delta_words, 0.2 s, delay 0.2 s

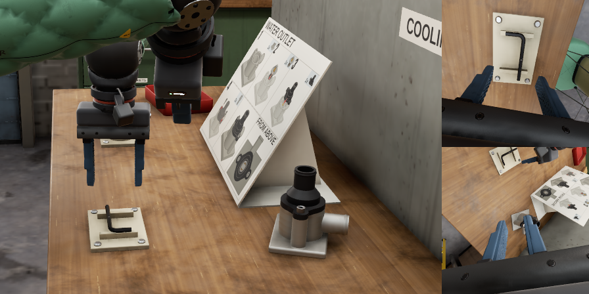R -36 244 818, 1 75 66, 0 -66 75, 26. L -155 453 1081, 0 100 0, -100 0 -7, 65. Base. Camera 543, 1 34 94, 100 -4 0

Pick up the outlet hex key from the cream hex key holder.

R right 9 up 1 away 4 tipaway 3 L left 5 down 9 near 26 ccw 7 B500500500
